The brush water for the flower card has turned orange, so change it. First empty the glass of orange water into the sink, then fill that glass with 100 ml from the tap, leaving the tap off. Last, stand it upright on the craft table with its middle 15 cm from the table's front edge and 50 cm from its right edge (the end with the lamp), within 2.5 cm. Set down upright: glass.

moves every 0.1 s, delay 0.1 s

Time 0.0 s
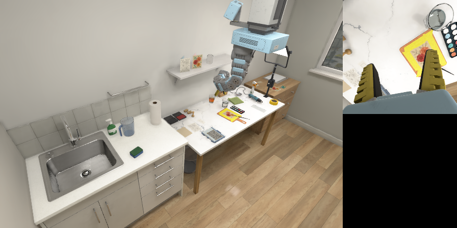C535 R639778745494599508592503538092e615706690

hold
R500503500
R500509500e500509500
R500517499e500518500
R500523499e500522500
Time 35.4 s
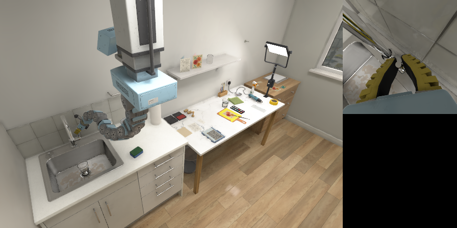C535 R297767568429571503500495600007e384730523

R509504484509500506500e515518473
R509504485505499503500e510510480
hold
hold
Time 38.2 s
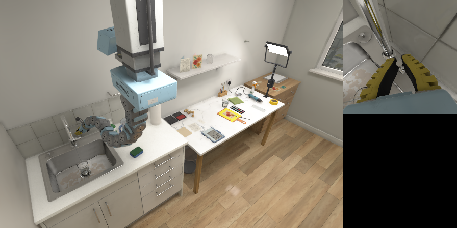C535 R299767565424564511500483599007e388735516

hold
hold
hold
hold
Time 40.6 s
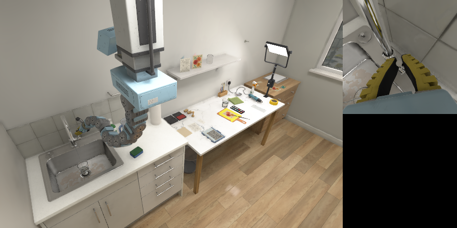C535 R299767565424564511500483599007e388735516

hold
hold
hold
hold
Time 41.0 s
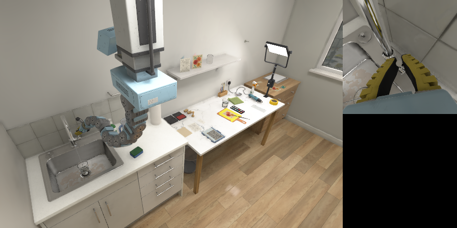C535 R299767565424564511500483599007e388735516

hold
hold
hold
hold
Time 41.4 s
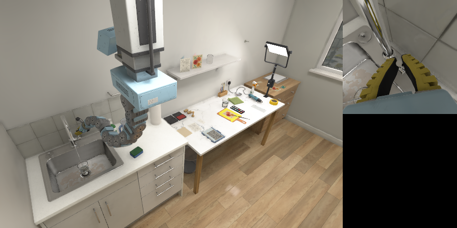C535 R299767565424564511500483599007e388735516

hold
hold
hold
hold
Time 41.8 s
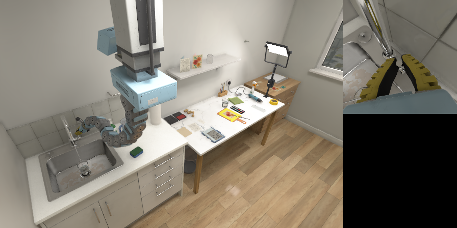C535 R299767565424564511500483599007e388735516

hold
hold
hold
hold
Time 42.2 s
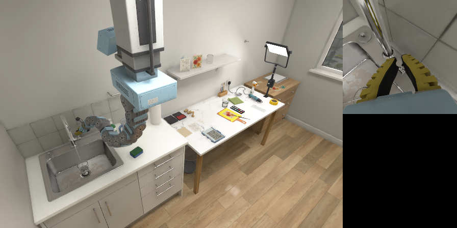C535 R299767565424564511500483599007e388735516

hold
hold
hold
hold
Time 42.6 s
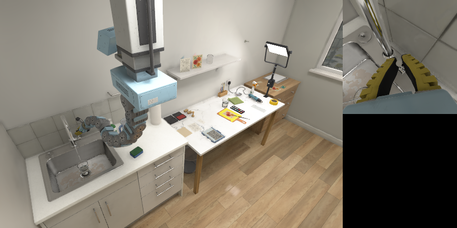C535 R299767565424564511500483599007e388735516

hold
hold
hold
R505505490
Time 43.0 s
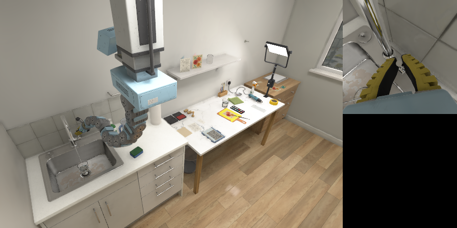C535 R299767565424564511500483599007e388735516

R499504496494500496500
R493503505490500493500
R488502513489500492500
R484500519491500494500
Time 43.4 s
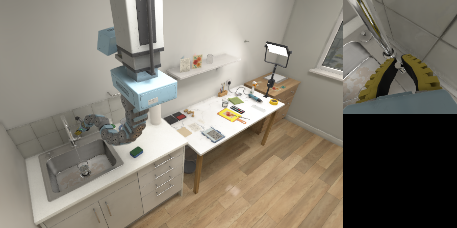C535 R298768565429570504499493600010e383729525

R487497520495501497500
hold
hold
hold
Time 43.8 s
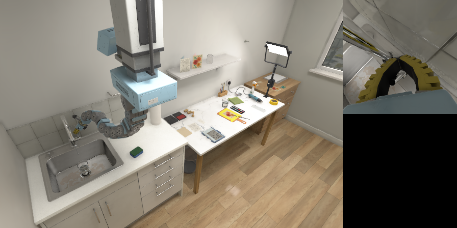C535 R293768567432574498499501600000e380726531

hold
R501499503500500500500
hold
hold
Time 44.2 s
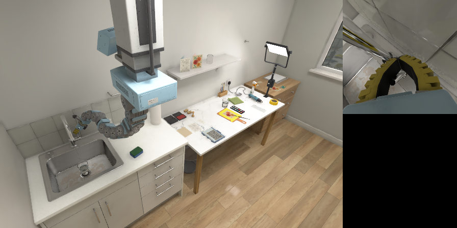C535 R293768567432574498500502600000e380726530

hold
hold
hold
hold
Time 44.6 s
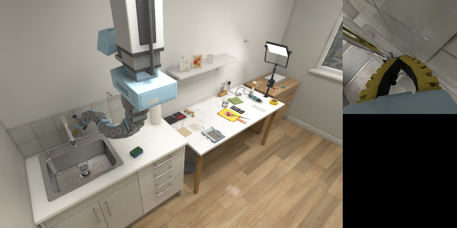C535 R293768567433574498499502600000e380726530

hold
hold
hold
hold
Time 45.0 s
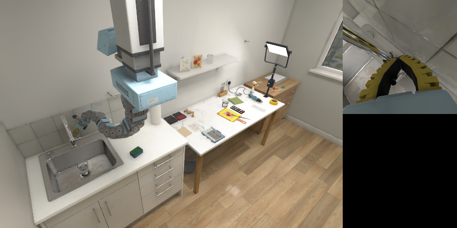C535 R293769567433574498499502600000e380726530

hold
R501500501500500500500
hold
hold
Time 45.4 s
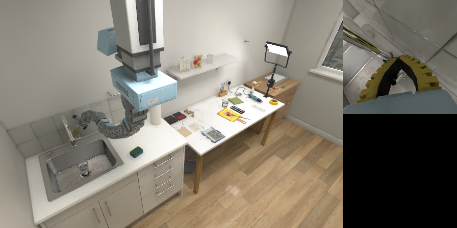C535 R294769567433574498499502600000e380726530

hold
hold
R500500500500500500500
hold
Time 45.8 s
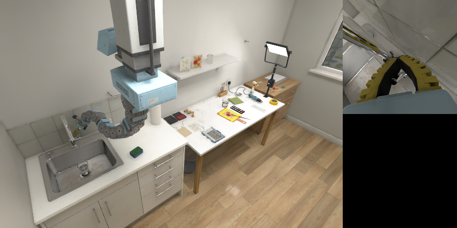C535 R294769567433574498499502600000e380726530

hold
hold
R500499501
hold
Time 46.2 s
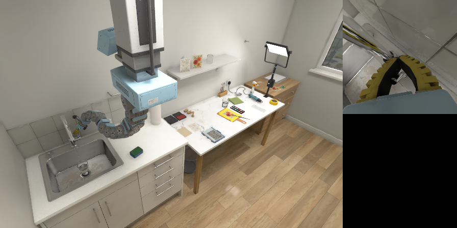C535 R294769567433574498499502600000e380726530

R500500501500500500532
hold
hold
hold
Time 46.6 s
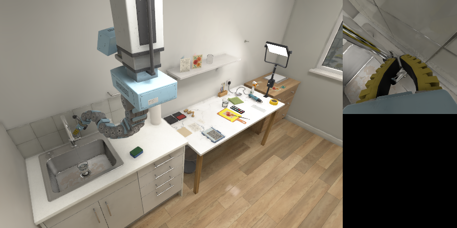C535 R294769567433574498499502600021e380726530

hold
hold
R501498500
R505495501501500501500
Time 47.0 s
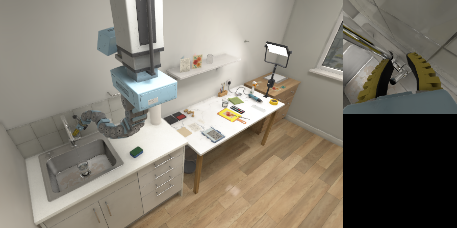C535 R294769567433574498499502600033e380726530

R509492501502500501500
R513492498502499501500
R513493495
R512495496
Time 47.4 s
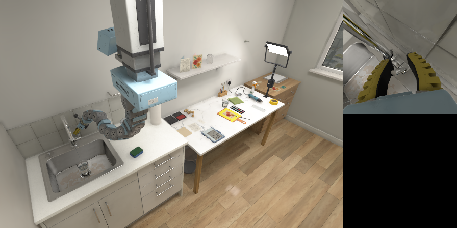C535 R298765567432573499499500600033e383727526

R508496497
R504498498
R501499499501500500500
hold
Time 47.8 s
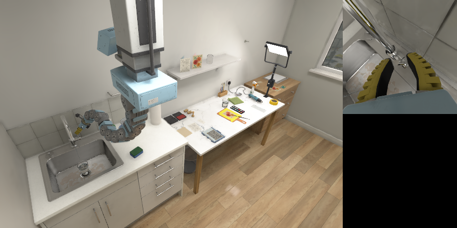C535 R301764566432573499499500600033e384728524

hold
hold
R499501498499500500467
R499501497
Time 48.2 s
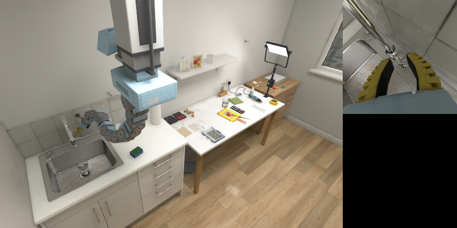C535 R301764565432573500499499600033e384728524

R499501498500500500500
hold
hold
hold
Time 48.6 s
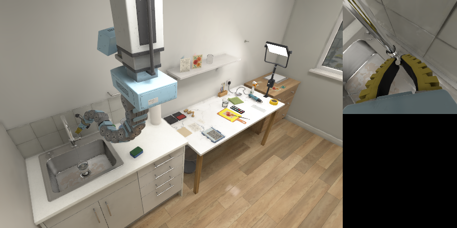C535 R301764565432573500499499600006e384728524

hold
hold
hold
hold
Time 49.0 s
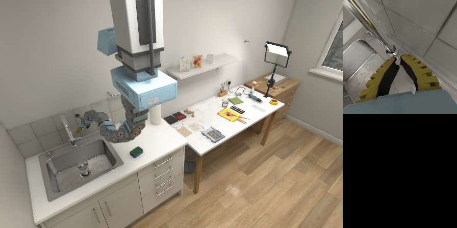C535 R301764565432573500499499600006e383728524

hold
hold
hold
R497501503
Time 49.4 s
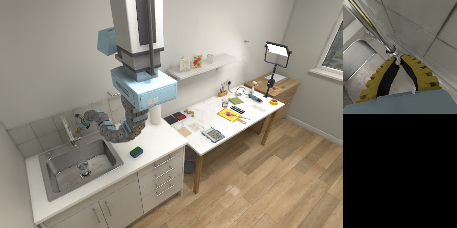C535 R301764565432573500499499600006e383728524

R494500508
R493500513
R492499517
R491498519
